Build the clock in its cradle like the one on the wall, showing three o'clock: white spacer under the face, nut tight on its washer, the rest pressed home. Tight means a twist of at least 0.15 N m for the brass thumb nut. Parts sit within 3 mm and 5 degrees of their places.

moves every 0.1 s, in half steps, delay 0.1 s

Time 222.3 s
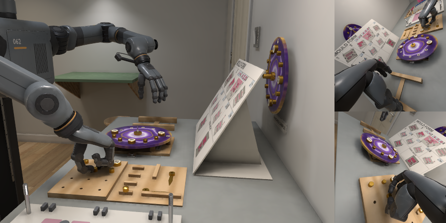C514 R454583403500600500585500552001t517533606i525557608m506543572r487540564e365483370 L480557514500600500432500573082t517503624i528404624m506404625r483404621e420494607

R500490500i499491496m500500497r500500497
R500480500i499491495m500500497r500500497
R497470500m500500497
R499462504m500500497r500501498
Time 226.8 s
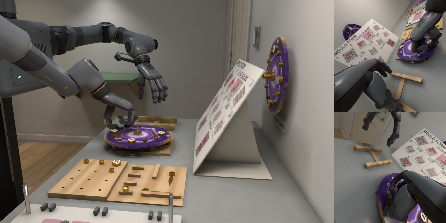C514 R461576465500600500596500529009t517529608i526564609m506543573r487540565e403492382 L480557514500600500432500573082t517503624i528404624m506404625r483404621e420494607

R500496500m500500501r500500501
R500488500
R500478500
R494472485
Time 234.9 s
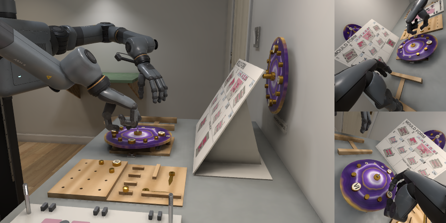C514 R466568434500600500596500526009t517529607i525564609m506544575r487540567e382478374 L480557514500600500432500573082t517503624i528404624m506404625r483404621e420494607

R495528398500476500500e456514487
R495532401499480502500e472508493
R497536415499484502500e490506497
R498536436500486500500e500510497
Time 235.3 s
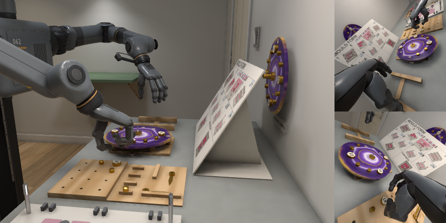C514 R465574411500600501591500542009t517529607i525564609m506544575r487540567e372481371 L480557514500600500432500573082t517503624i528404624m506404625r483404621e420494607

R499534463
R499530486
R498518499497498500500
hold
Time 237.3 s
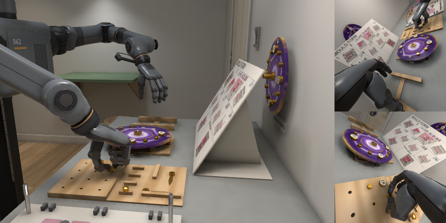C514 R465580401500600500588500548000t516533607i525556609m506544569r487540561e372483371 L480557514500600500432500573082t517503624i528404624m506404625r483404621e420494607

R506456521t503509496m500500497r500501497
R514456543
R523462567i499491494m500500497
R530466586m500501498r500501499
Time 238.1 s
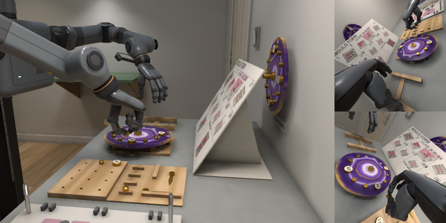C514 R473565426500600500587500549001t516533607i525556609m506545564r487542557e382479374 L480557514500600500432500573082t517503624i528404624m506404625r483404621e420494607

R533490599
R533494599e573506536
R534502597e576504546
R533510596
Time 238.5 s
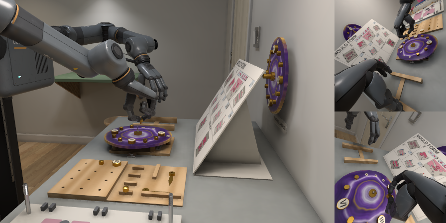C514 R480563448499600500587500549001t516533607i525556609m506545564r487542557e397480381 L480557514500600501432500573082t517503624i528404624m506404625r483404621e420494607

R527524587
R524538571500502497500
R514542543
R505536517
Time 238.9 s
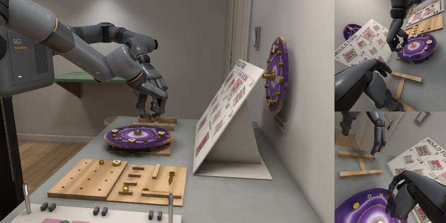C514 R487568467500600500588500548001t516533607i525556609m506545564r487542557e412485391 L480557514500600500432500573082t517503624i528404624m506404625r483404621e420494607

R500520503
R498506499
hold
hold
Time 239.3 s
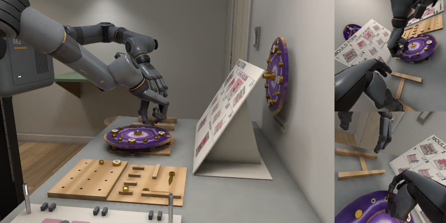C514 R488573469500600500588500548001t516533607i525556609m506545564r487542557e415489393 L480557514500600500432500573082t517503624i528404624m506404625r483404621e420494607

R500504497
R499510494
R501510496
R500510497
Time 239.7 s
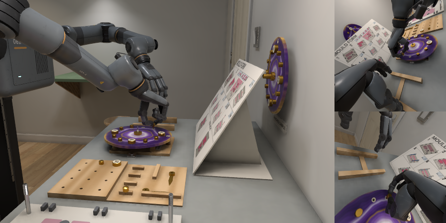C514 R488574469500600500588500548001t516533607i525556609m506545564r487542557e414490392 L480557514500600500432500573082t517503624i528404624m506404625r483404621e420494607

R500510500
R500510500
hold
hold
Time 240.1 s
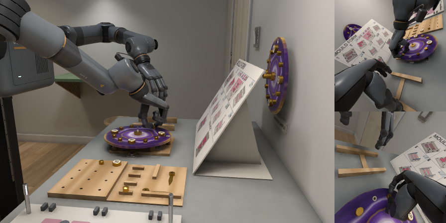C514 R488576469500600500588500548001t516533607i525556609m506545564r487542557e415491392 L480557514500600500432500573082t517503624i528404624m506404625r483404621e420494607

Rt503507497i500493496r500501500
R500500500t501502499i500498499r500501500
Rt500499500i500501500r500499500
Rt500498500r500499500
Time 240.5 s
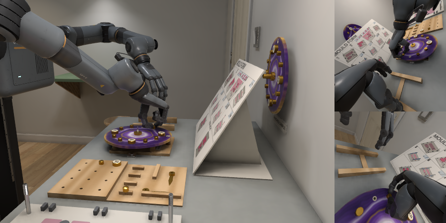C514 R488576469500600500588500548001t516533607i525556609m506545564r486543557e415491392 L480557514500600500432500573082t517503624i528404624m506404625r483404621e420494607

R500498500t500498500i500502500
R500494500t500497500i500503500
R500484500t500495500i500507500m500500502r500500502
R498472496t501497500m500499505r500499505e494472501
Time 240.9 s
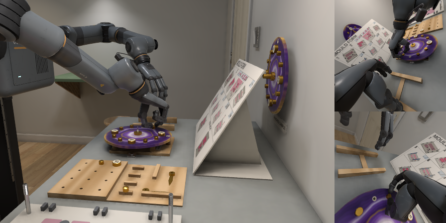C514 R488575469500600500588500548005t516530607i525559609m506545564r487542557e415491392 L480557514500600500432500573082t517503624i528404624m506404625r483404621e420494607

R488460480t501500500m500500506r500499505e479462488
R476456457i500501499m500500506r500499506
R459466430m500500505r500499505
R448480409m500499504
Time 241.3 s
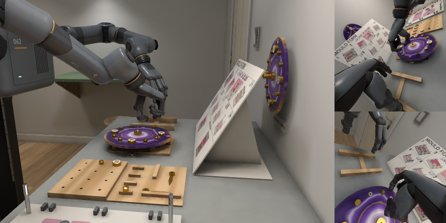C514 R484566462501600500588499548009t517529607i526564609m506544571r487540564e410484389 L480557514500600500432500573082t517503624i528404624m506404625r483404621e420494607

R443494399r500500502
R440504400500498503500m500500502
R441514401e408490461
R443520402e409494470
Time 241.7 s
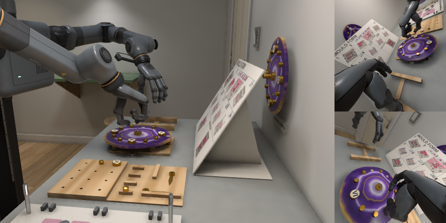C514 R471566440501600500588499548008t517529607i526564608m506544575r487540566e390482376 L480557514500600500432500573082t517503624i528404624m506404625r483404621e420494607

R445526403e414504476
R446536407e421506483
R453546421
R465552438
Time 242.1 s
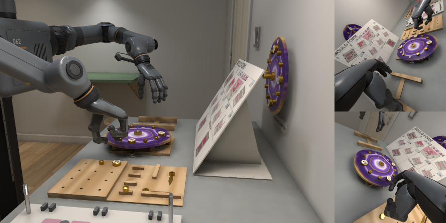C514 R459572420501600500587499548008t517529607i526564608m506544575r487540566e370482371 L480557514500600500432500573082t517503624i528404624m506404625r483404621e420494607

R481550466
R495538491
R500522500
R500506500
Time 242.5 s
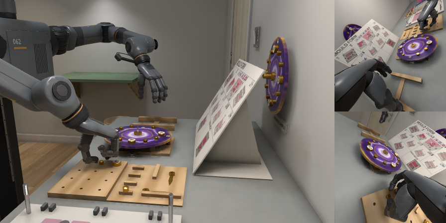C514 R455582413500600500587500548008t517529607i526564608m506544575r487540566e367485370 L480557514500600500432500573082t517503624i528404624m506404625r483404621e420494607

hold
hold
R501502498t500502500i500498500
R501504498t500504500i499496500
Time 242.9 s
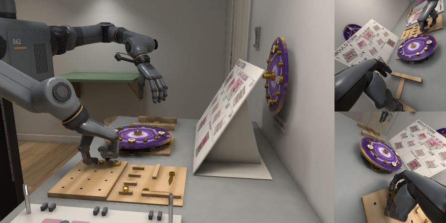C514 R455582413500600500587500548008t517529607i526564608m506544575r487540566e367485370 L480557514500600500432500573082t517503624i528404624m506404625r483404621e420494607

Ri499496500
Ri499496500
Rt500502500i499496500
Ri499496500
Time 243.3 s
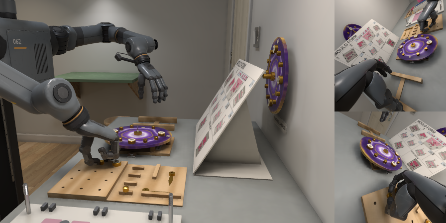C514 R455583413500600500587500548002t517533607i525559609m506544575r487540566e368485370 L480557514500600500432500573082t517503624i528404624m506404625r483404621e420494607

Rt500498500i500499500
Rt501502498i500498498m500500499r500500499
Rt502506497i500495496m500500497r500500497
R500498500t502508496i500493496
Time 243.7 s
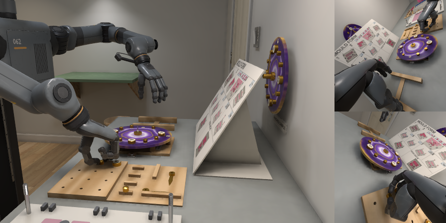C514 R456583413500600500587500548001t517533607i525557608m506544575r487540566e368485370 L480557514500600500432500573082t517503624i528404624m506404625r483404621e420494607

R500490500m500500497r500500497
R500482500t501508497i499492496m500500497r500500497
R500470500m500500497r500500497
R502460501t501509497m500500497r500500497
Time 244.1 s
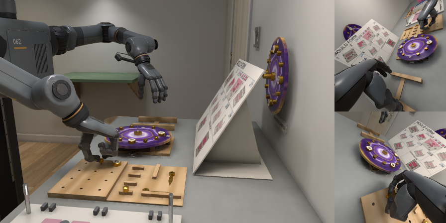C514 R456580413500600500587500548000t517533607i525556608m506544570r487540562e367484370 L480557514500600500432500573082t517503624i528404624m506404625r483404621e420494607

R510454513m500500497r500500497
R523450532
R544454554t502509496m500500497r500501498
R557460572e573482515
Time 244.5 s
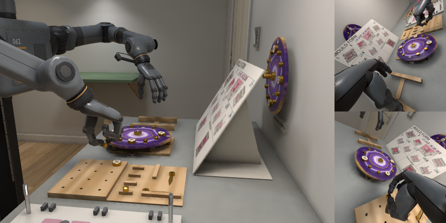C514 R459569418500600500588500548000t516534608i525556608m506544567r487540558e366482370 L480557514500600500432500573082t517503624i528404624m506404625r483404621e420494607

R564470580
R567476583m500501498r500501499
R566484584
R566490584
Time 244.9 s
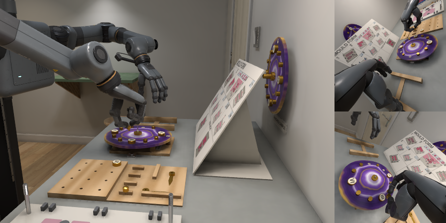C514 R474563436499600500587501549000t516534608i525556608m506545564r487542557e384479375 L480557514500600500432500573082t517503624i528404624m506404625r483404621e420494607

R566500584e589502549
R564508583e587508555
R560524575e578520553
R550538562
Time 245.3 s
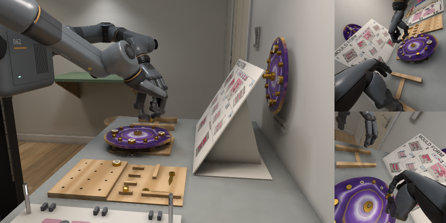C514 R488564454499600500587501549001t516534608i525556608m506545564r487542557e403479385 L480557514500600500432500573082t517503624i528404624m506404625r483404621e420494607

R529544537
R510540513
R502524501
hold
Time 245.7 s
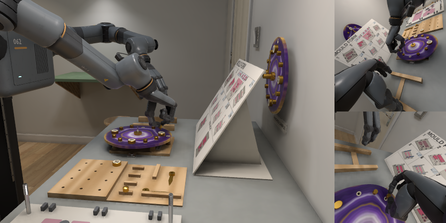C514 R494573461499600500587501549001t516534608i525556608m506545564r487542557e414486393 L480557514500600500432500573082t517503624i528404624m506404625r483404621e420494607

R500500497
hold
hold
hold
hold
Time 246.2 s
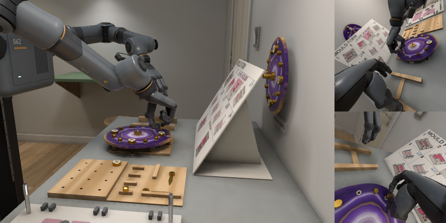C514 R494573461500600500587500549001t516534608i525556608m506545564r487542557e414487392 L480557514500600500432500573082t517503624i528404624m506404625r483404621e420494607

R500502497t503510495i500493497r500501500
R501506498
R500508500
R500510500
R498510499
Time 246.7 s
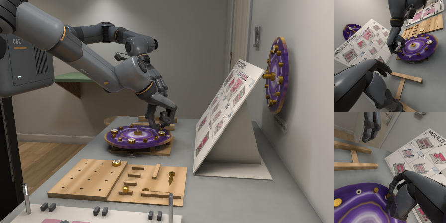C514 R494574461500600500587500549000t517534607i525557609m506545564r486543557e414488392 L480557514500600500432500573082t517503624i528404624m506404625r483404621e420494607

R500506500
hold
hold
R500502500t501505498i500496498
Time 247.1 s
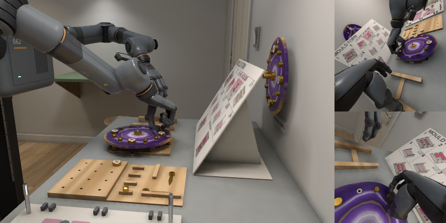C514 R494575461500600500588500548000t517534607i525557609m506545564r486543557e414488392 L480557514500600500432500573082t517503624i528404624m506404625r483404621e420494607

R500500500t500499500i500499500
Ri500501500
Rt500498500i500502500
R500498500t500497500i500503500
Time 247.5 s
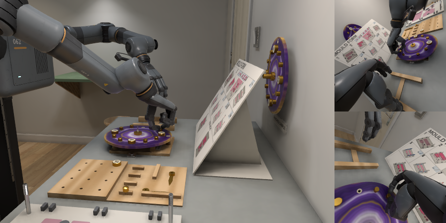C514 R494575461500600500587500548001t517534607i525557609m506545564r486543557e414488392 L480557514500600500432500573082t517503624i528404624m506404625r483404621e420494607

R500492500t500493500i501508500m500499504r500499504
R500482500t500491501i501510500m500500506r500499505
R498474496t500494501m500500506r500499505
R488468480t500497500m500500506r500499505
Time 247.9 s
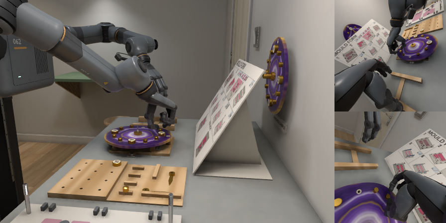C514 R494573461500600500587500549011t517527607i526565609m506544567r487542560e414487392 L480557514500600500432500573082t517503624i528404624m506404625r483404621e420494607

R476466460500498500500m500499505r500499504e463466475
R463476434500494500500m500499504r500499504e447464464
R453486418500492500500
R449498410500492500500m500500501
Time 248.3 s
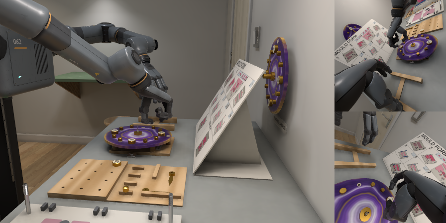C514 R489567452500600500586500550015t517524608i526569609m506544574r487541566e406481387 L480557514500600500432500573082t517503624i528404624m506404625r483404621e420494607

R448506409499492502500
R448512412500490503500
R450518413500490503500
R451526414499492502500
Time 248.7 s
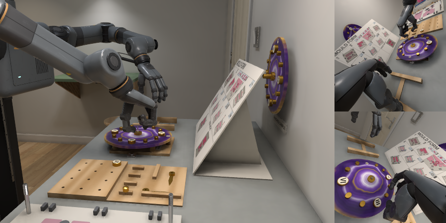C514 R478568432500600500583499556015t517524607i526569609m506544575r487540567e390479377 L480557514500600500432500573082t517503624i528404624m506404625r483404621e420494607

R455536419499492502500e451506481
R465542435500492500500e470508489
R475548454e488512493
R488544477499498502500
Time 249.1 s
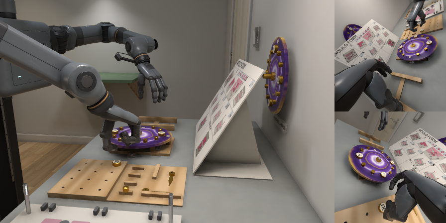C514 R468575415501600500580499560015t517524607i526569609m506544575r487540567e379480373 L480557514500600500432500573082t517503624i528404624m506404625r483404621e420494607

R495532493
R500516500
hold
hold
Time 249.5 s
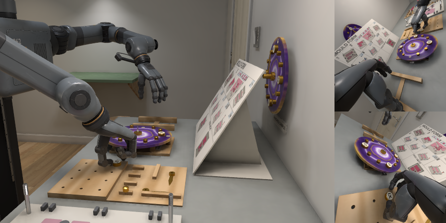C514 R466582412500600500579500561015t517524607i526569609m506544575r487540567e380482373 L480557514500600500432500573082t517503624i528404624m506404625r483404621e420494607

hold
R500504500t500505500i499495500
R498506499
Ri499495500
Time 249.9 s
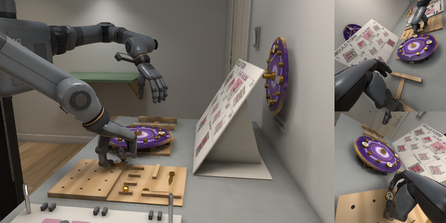C514 R466583412500600500579500561012t517526608i526566609m506544575r487540567e380482373 L480557514500600500432500573082t517503624i528404624m506404625r483404621e420494607

Ri499495500
R500500500t501500500i499495500
Rt501501499i500496498m500500499r500500499
Rt501507496i499493495m500500497r500500497
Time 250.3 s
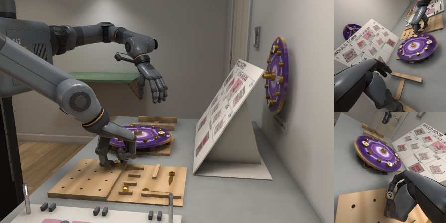C514 R466583412500600500579500561008t517528608i525561610m506544575r487540567e380483373 L480557514500600500432500573082t517503624i528404624m506404625r483404621e420494607

Rt501513495i499489493
Rt501511495m500500497r500500497
R500498500t502513495i499486493m500500497r500500497
R500490500m500500497r500500497
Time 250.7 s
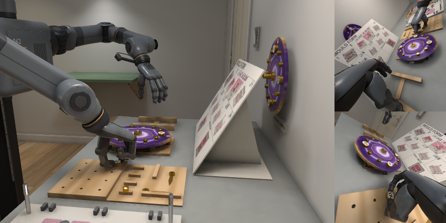C514 R466583412500600500579500561007t516529607i525562609m506544571r487540563e380483373 L480557514500600500432500573082t517503624i528404624m506404625r483404621e420494607

R500480500t503513495m500500497r500500497
R500468500m500500497r500500497
R500460503
R505452517m500500497r500501498
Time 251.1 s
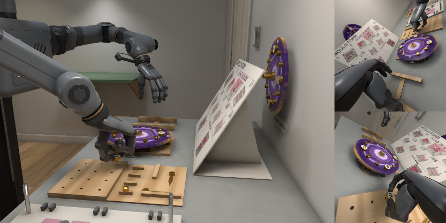C514 R466578412500600500579500561007t515529607i525561610m506544567r487541559e378482372 L480557514500600500432500573082t517503624i528404624m506404625r483404621e420494607

R508448538
R514450565500502500500
R518458589500504500500t504514494m500501498r500501499e531478515
R520468602500504500500e549480522
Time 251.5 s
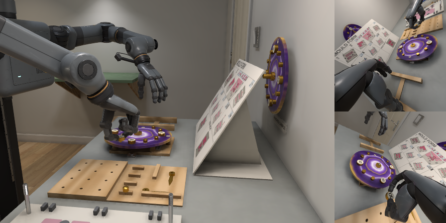C514 R469567423500600500580500560007t515529607i525561610m506544565r487542558e377479373 L480557514500600501432500573082t517503624i528404624m506404625r483404621e421494607

R521476607500504500500
R521486607500506500500
R521492607
R519500606501504498500
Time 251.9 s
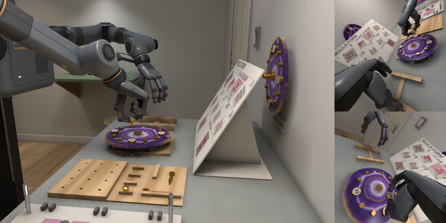C514 R473562446499600499582501558007t516529607i525561610m506545563r487542557e390476378 L480557514500600500432500573082t517503624i528404624m506404625r483404621e420494607

R521510604501506498500e576516543
R520526596
R517540581501502498500
R509544549
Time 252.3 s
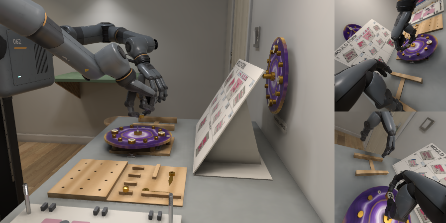C514 R478566469500600499583501556007t516529607i525561610m506545563r487542557e407480388 L480557514500600500432500573082t517503624i528404624m506404625r483404621e420494607

R503538518
R502524501
R498508499
hold
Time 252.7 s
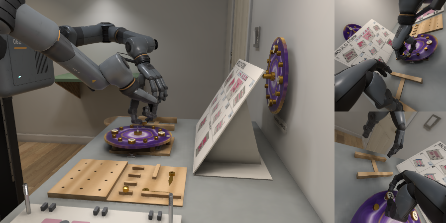C514 R479573473500600500583500555007t516529607i525561610m506545563r487542557e413487391 L480557514500600500432500573082t517503624i528404624m506404625r483404621e420494607

hold
R498504499
R497508497
R498510499
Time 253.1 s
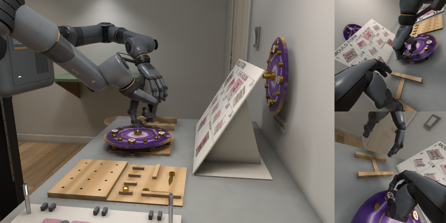C514 R479574473500600500583500555007t516529607i525561610m506545563r487542557e413488391 L480557514500600500432500573082t517503624i528404624m506404625r483404621e420494607

R500508500
R499508502
R500510500
hold
